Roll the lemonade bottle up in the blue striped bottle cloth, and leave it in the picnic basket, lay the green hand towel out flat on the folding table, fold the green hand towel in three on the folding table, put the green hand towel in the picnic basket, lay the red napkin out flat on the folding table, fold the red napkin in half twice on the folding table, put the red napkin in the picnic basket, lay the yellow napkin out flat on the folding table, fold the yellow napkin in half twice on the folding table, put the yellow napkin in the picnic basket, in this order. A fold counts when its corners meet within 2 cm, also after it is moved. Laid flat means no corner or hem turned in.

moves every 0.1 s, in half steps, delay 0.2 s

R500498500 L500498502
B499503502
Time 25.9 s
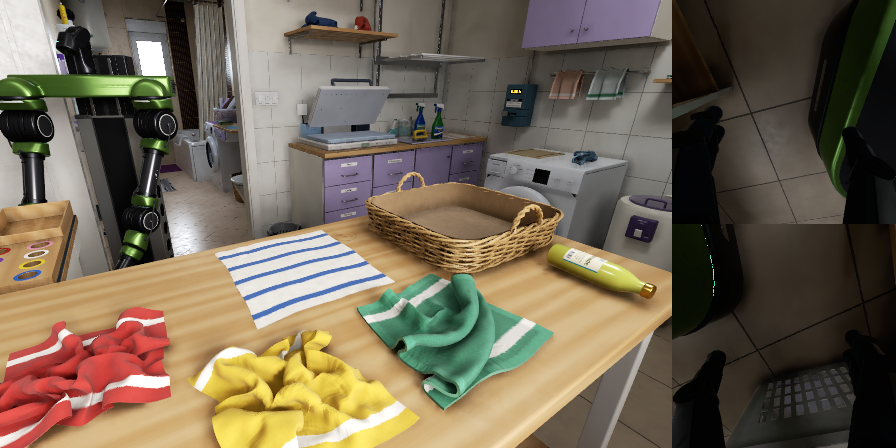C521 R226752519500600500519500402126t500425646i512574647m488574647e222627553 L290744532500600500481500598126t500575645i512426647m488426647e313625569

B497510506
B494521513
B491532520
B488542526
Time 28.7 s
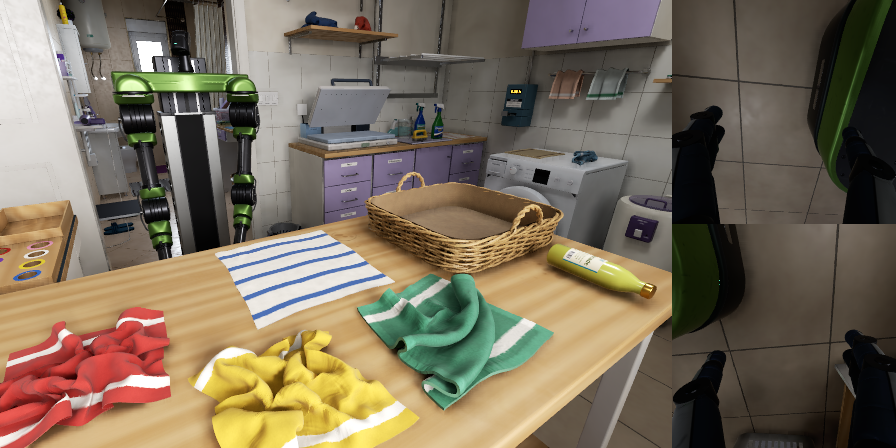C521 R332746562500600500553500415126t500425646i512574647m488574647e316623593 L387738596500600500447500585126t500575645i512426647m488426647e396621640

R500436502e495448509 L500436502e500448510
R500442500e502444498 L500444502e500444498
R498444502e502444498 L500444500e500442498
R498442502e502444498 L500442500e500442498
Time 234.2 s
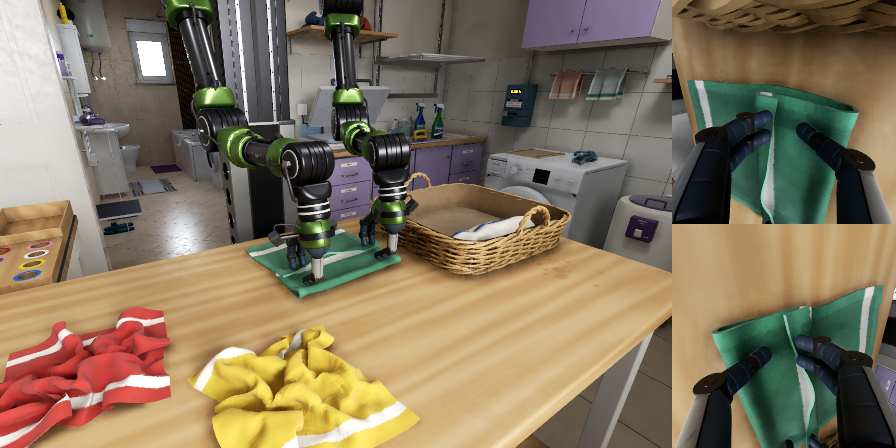C521 R486594412477590537452456576025t500478646i512520647m488521646e434529470 L526594441477590537548543424026t500522645i512479647m488479646e513529519

R497500507482500489500 L497502507484500488500
R497502505482500489500 L497502507482500489500
R497502505482500489500 L497504505482500489500
R497504505482500489500 L497504505482500489500
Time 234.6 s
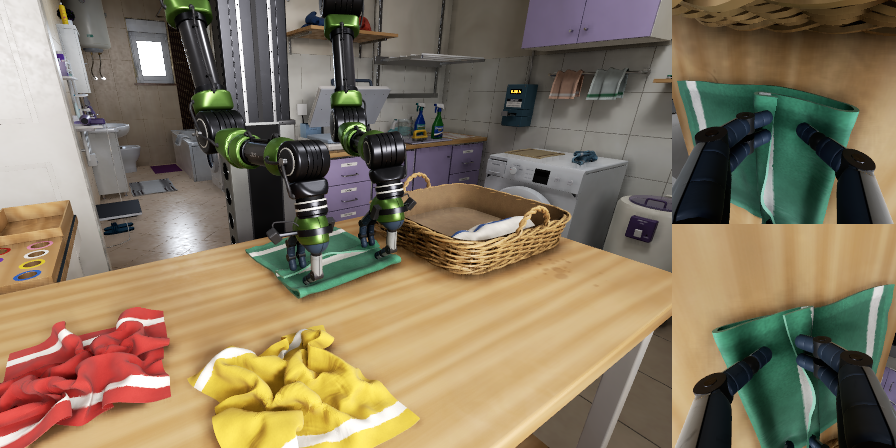C521 R486594412481593530451464579025t500478646i512520647m488521646e431531474 L526594442481593530550536421026t500523645i512479647m488479646e512531523

R497504505482500489500 L497506505482500489500t500504501
R497502505482500489500 L497504505482500489500t500503501
R497502505484500488500t500498501 L497504505484500488500
R499502504488500492500 L497502505488500492500
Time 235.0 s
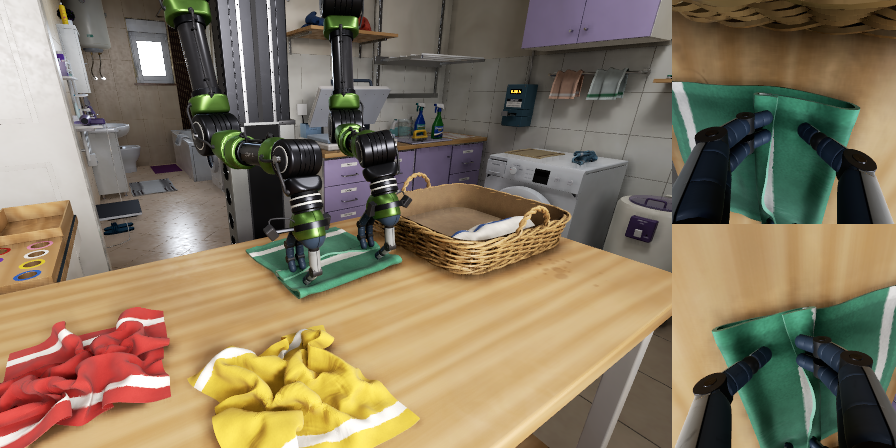C521 R486594412486597521449475582026t500478646i512520647m488521646e427533479 L526595442486597521552525418028t500524646i512479647m488479646e510533530

L498502502t500502501
hold
Lt500501500
Rt500498500
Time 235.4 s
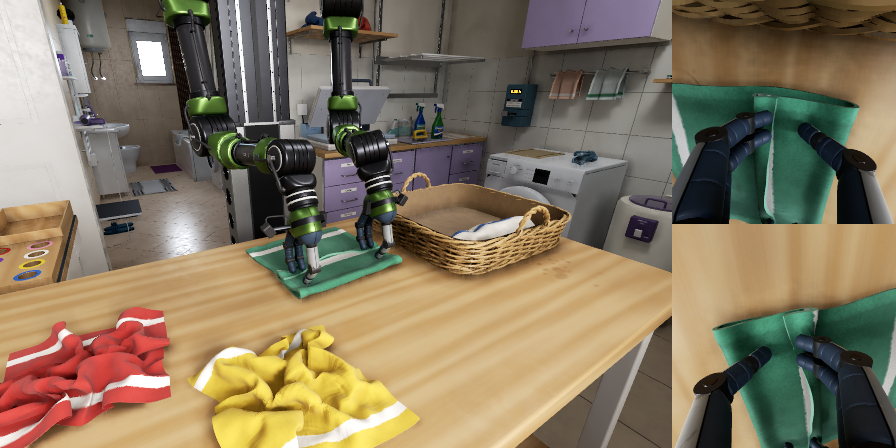C521 R486595413491599514448483584026t500477646i512520647m488521646e423534483 L526595442491599514553517417028t500524646i512479647m488479646e509534535

Ri500501500 Lt500501500
R498500502t500493500i500507500m500506501 Lt500507500i500494500m500494500
R497500505498500498500t500482499i500517499m500514500 L497502505498500498500t500518500i500485500m500485500
R495500507496500499500t500471498i500528499m500522500 L495502507496500499500t500529499i500477500m500478500
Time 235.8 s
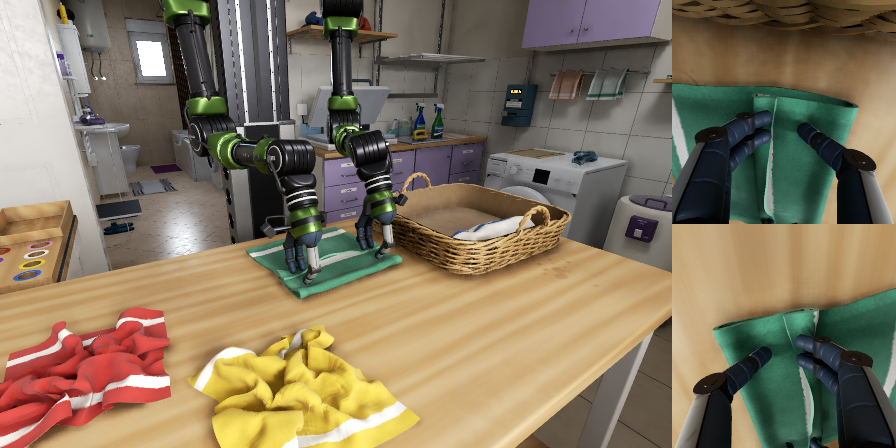C521 R486595413491599514448484584026t500478646i512521647m488521646e423534483 L526595442491599514553516417027t500523646i512479647m488479646e509534535

R495502509493500497500t500462497i500532499m500526500 L495502509495500497500t500539497i500473500m500474501
R495502509t500459494i500525500m500526500 L496504511495500497500t500541494i500475500m500475500
R495502509495500497500t500466494i500514500 L496504511495500497500t500534493
R495502509t500478494i500505500 L493504509t500522494
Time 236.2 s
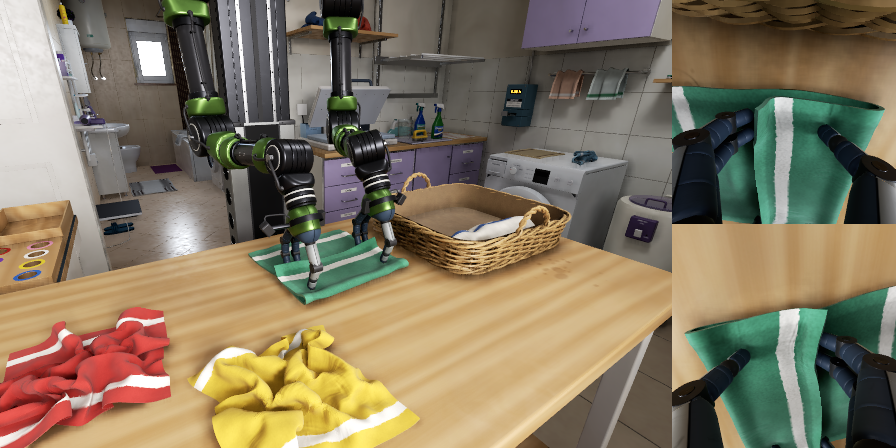C521 R485595414493599511447486584082t500447644i512550646m488544647e422534485 L525595443493599512553514416081t500553645i512455647m488455647e508534536

R495500509498500498500t500491497 L493502509498500498500t500509497
R495500509498500498500t500500501 L493500509498500498500t500500501
R493500509498500498500t500506503 L494500511t500494503
R494502511498500498500t500510505 L494502511498500498500t500489505
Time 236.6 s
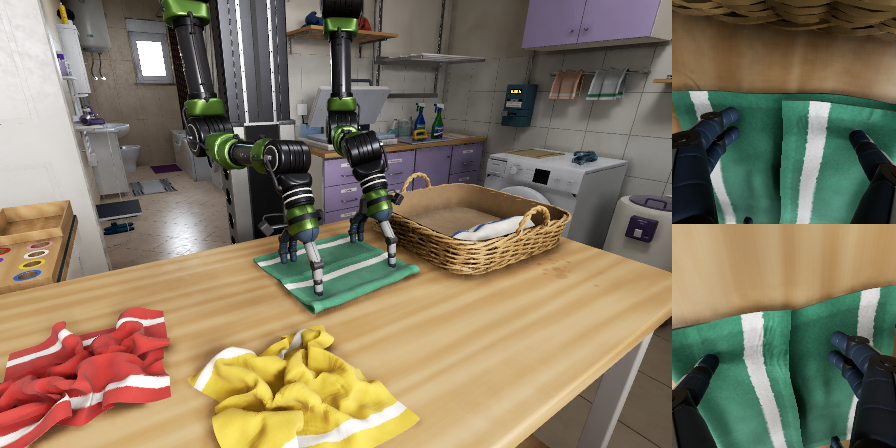C521 R485595415494599510447488584120t500421638i512558646m488557647e420535487 L524596444494599510553511416120t500580639i512443647m488443647e508535539

R494502511498500498500t500513505 L494502511498500498500t500487505
R493502509498500498500t500514505 L493504509t500486504
R493502509498500498500t500514504 L495504509498500500500t500486503
R493504509t500512503 L495504509t500487503
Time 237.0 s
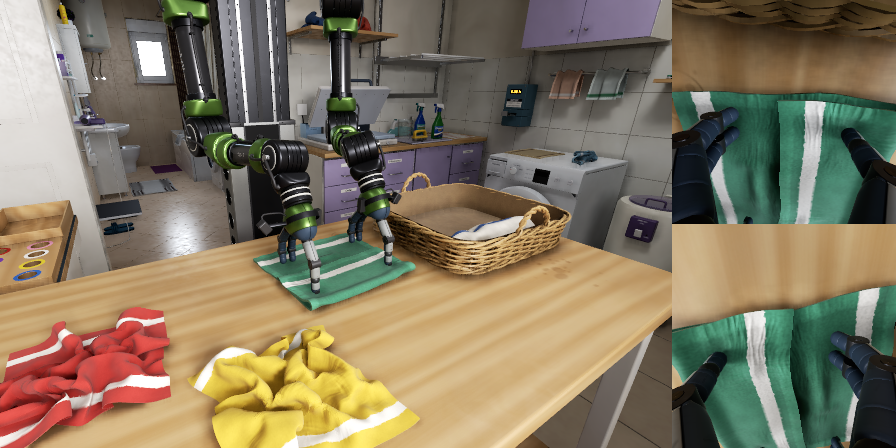C521 R484595416495600508447491584111t500430643i512558646m488558647e418535489 L524595445495600508553509416111t500571643i512443647m488443647e507535541

R494504511t500511502 L494504511500500500500t500489502
R494504511500500500500 L494504511500500500500t500490502
R492504512t500507501 L494504513
R492504512500500500500 L494504513500500500500
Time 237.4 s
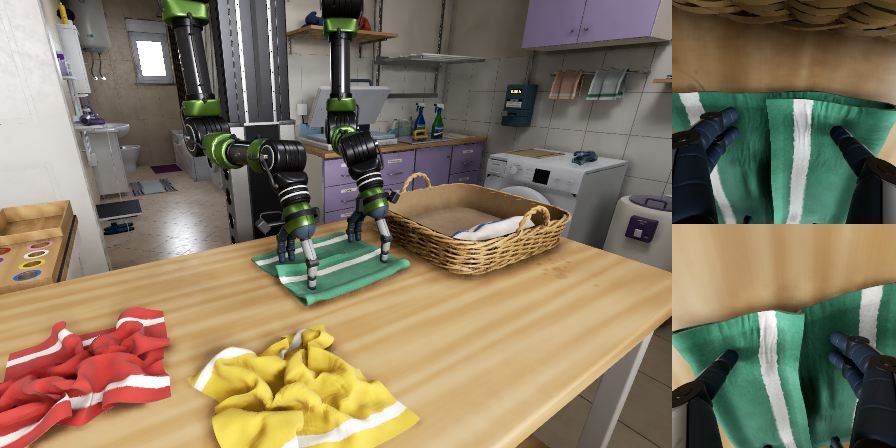C521 R483595417496600506447492584100t500440646i512558646m488558647e417535490 L523595446496600506553508416100t500560645i512443647m488443647e507535543

R492502512 L494504513
R492504512 L494504511
R494504511500500502500t500503500 L494504511t500497501
R493504509t500502500 L494504511502500500500t500498501
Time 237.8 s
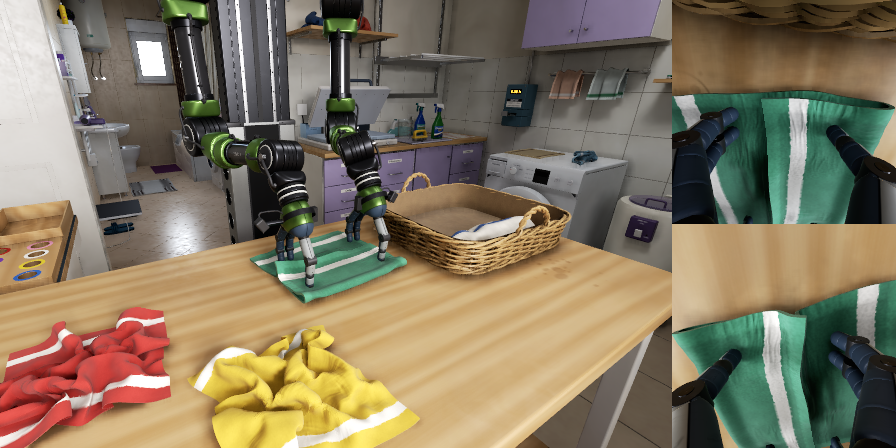C521 R483595418497600505447494584097t500443646i512558646m488558647e415535492 L522596448496600505553506416097t500557646i512443647m488443647e507535545

R493504509t500501500 L492504512
R493504509500500500500 L492504512500500500500t500498500
R492502512t500501500 L494504511t500498500
R494502511t500501500 L494504511
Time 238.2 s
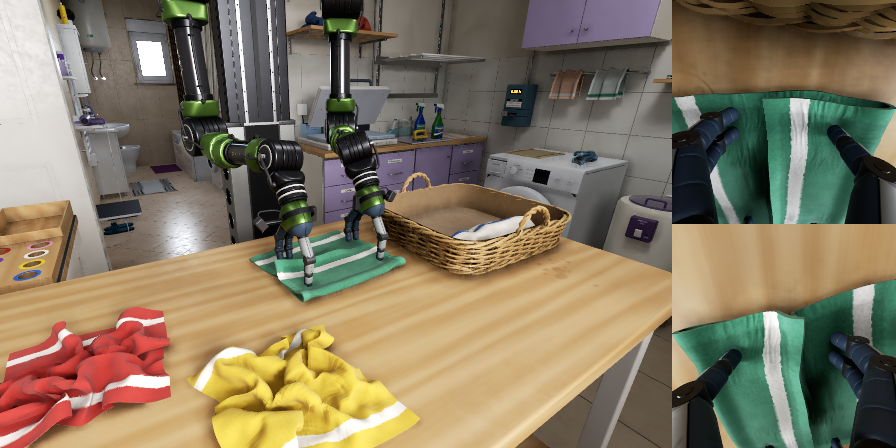C521 R482595419497600505447494584097t500443646i512558646m488558647e414536493 L522596449497600505553506416098t500558646i512443647m488443647e506535547

R493504509t500501500 Lt500499500
Rt500500501
Rt500500501
Rt500501500 L499504504
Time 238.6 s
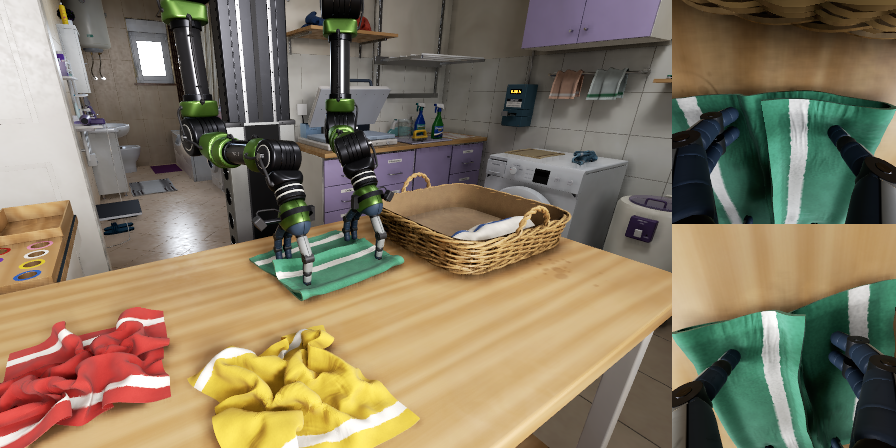C521 R481596420497600504447495585099t500442645i512558646m488558647e413536494 L521596450497600504553505416099t500558646i512443647m488443647e506536548

Rt500501500
hold
Rt500501500
hold
R498498502 L499498504t500498501
R498488502 L499488504502502500500
R499476504500500500500 L499476504
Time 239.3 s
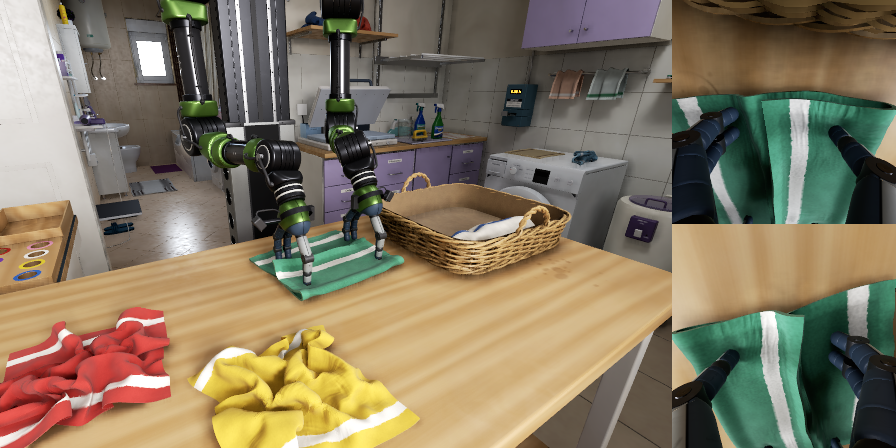C521 R481596420497600504447495584099t500441645i512558646m488558647e413536495 L521596450497600504553505416099t500559645i512443647m488443647e506536549

R497468505 L497470505500502498500
R495466509498502498500t500500501 L495466509498500498500
R490468514495502497500t500499500 L490468516495500497500t500501499
R484472523495500497500 L484472525495500497500t500502499
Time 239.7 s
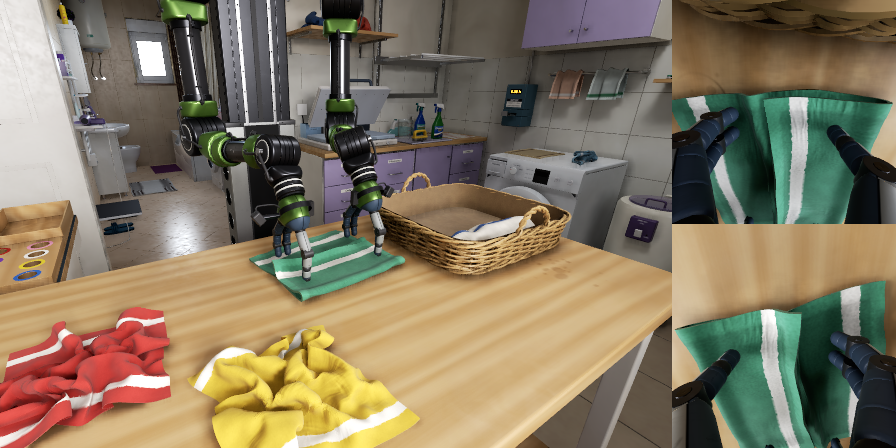C521 R481592421497600504447495584099t500442645i512558646m488558647e412536495 L521593450498600505553505415098t500557646i512443647m488443647e506536549

R473476535495500497500 L474474539495500497500
R463478549495500497500 L464476553495500497500
R451480561495500497500 L455478568495500497500
R443482572493500497500 L445482582495500497500
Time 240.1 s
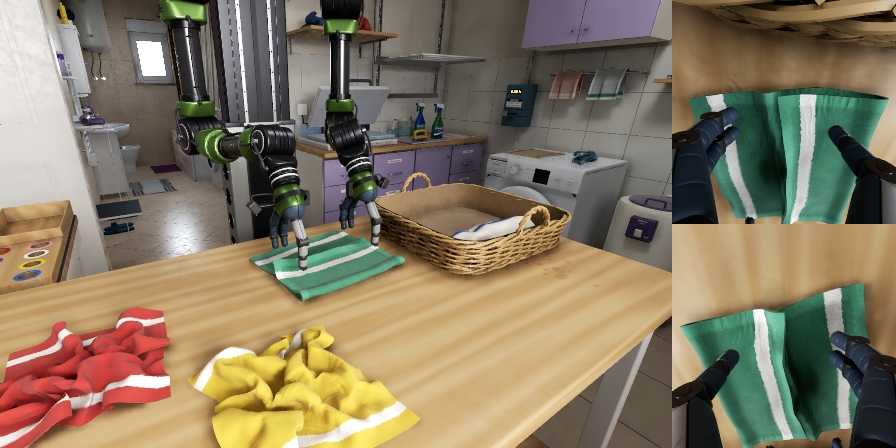C521 R478588424499600502447498585100t500441645i512558646m488558647e409536498 L518588454499600502553502415099t500559645i512443647m488443647e506536553

R433484582493500497500 L436486594493500497500
R434488580 L438488591
R453492558 L456492566
hold
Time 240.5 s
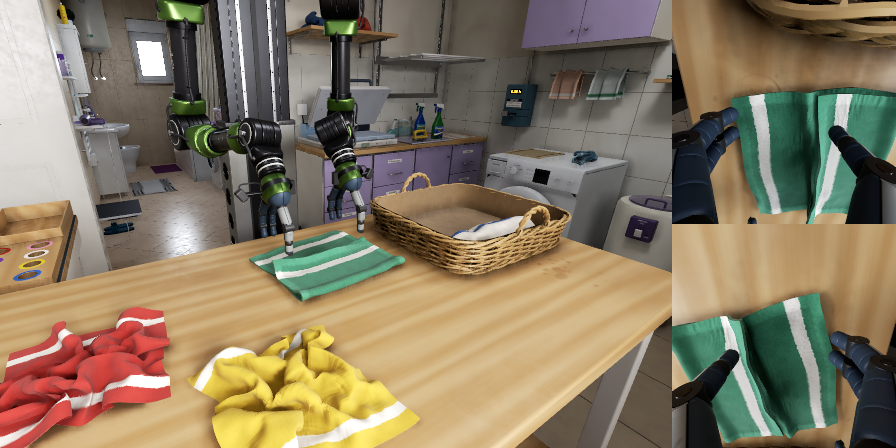C521 R469585435501600499447502585100t500441645i512558646m488558647e398534509 L509585467501600499553498415099t500559645i512443647m488443647e507535566

L492498513
R498502502500500500500 L498500502
R500500500
hold
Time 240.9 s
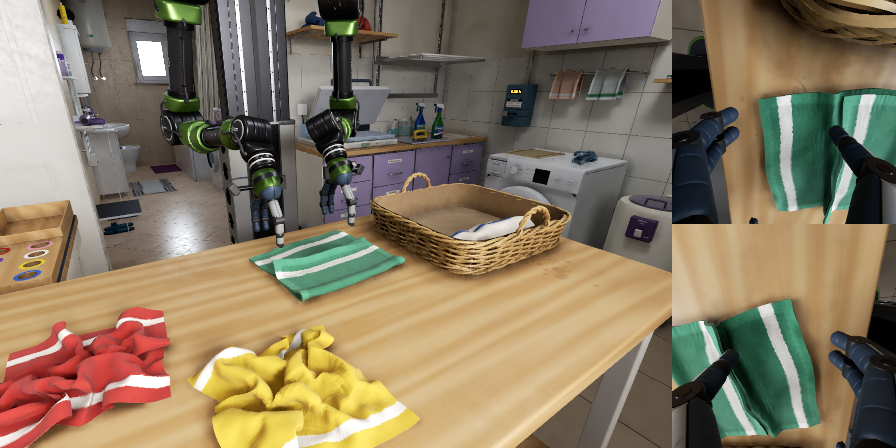C521 R465585441501600498447502585100t500441645i512558646m488558647e391532515 L505585473502600498553497415099t500559645i512443647m488443647e510533574

R498498502t500506500i500493500m500495500 L498500502t500494500i500505500m500506500
R496502501t500512500i500487500m500488500 L494502503500498500500t500488500i500511500m500512500
R493504497t500512500i500487500 L490504504498494498500t500488500i500511500m500512500
R491506495t500512500i500487500m500488500 L488506504498492498500t500488500i500511500m500512500
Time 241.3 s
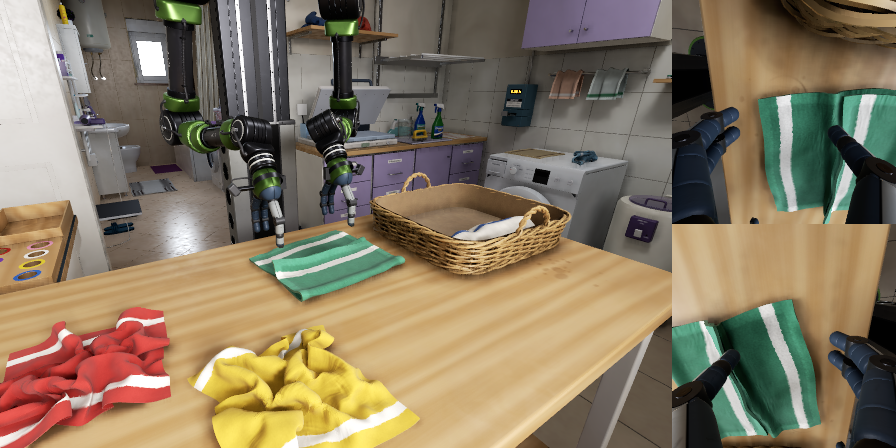C521 R465585441501600498447503585094t500444645i512555646m488555647e391532515 L505585473501600498553498415094t500556645i512445647m488445647e510533574

R491506493t500512500i500488500m500488500 L487506504498492498500t500488500i500511500m500512500
R489506496498498498500t500512500i500488500m500488500 L488506504500492500500t500488500i500511500m500512500
R491508495t500512500i500488500m500488500 L488506504500492500500t500488500i500512500m500512500
R491508497t500511500i500489500m500488500 L488508504500492500500t500489500i500512500m500511500
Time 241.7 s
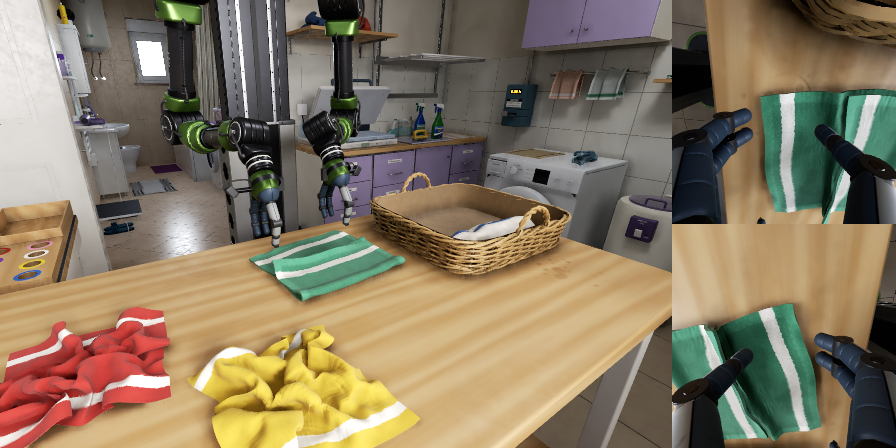C521 R463586440501600498447503585064t500459646i512539646m488541647e391532515 L503586473502600497556496417065t500541645i512459647m488460647e510533574

R491508497t500506499i500496499m500495499 L488508504500492500500t500495499i500504499m500503499
R492510499t500501500i500499500m500499500 L490510504500492500500t500499500i500502500m500501500
R494510499t500504499i500497500m500496499 L492510503500492498500t500497499i500503499m500502499
R496510499t500515496i500488498m500488498 L494510503500492498500t500485497i500512498m500512498
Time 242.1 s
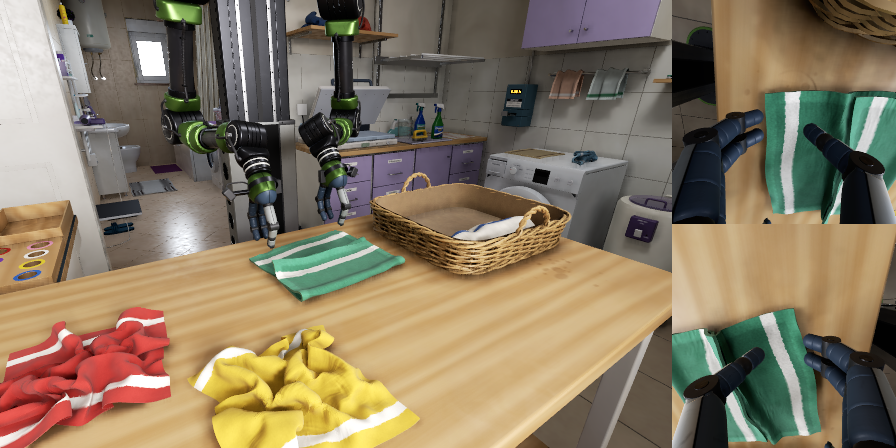C521 R462587439502600497446504584042t500470645i512529646m488529646e391531517 L502587474502600497560497420044t500530645i512469647m488470646e511533573

R496510499500498500500t500502500i500498500m500497500 L494510501498492500500t500498500i500504500m500503500
R498510498 L496510501498492500500t500491498i500508499m500507499
R498510500i500504501 L496510503498492500500t500506502i500497501m500497501
R498512500t500497501 L498512502
